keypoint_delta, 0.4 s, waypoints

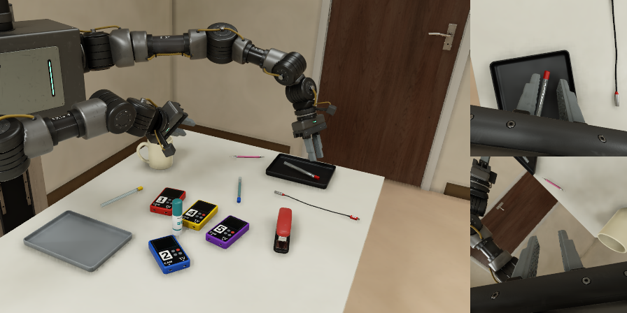R -107 477 1134, 48 41 77, -63 78 -3, 29. L 288 602 1258, 30 91 -30, -71 0 -70, 26. Base. Camera 684, 3 44 90, 100 -6 0

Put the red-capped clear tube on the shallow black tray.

R500500500 L500463500487501488513501513 B500500500
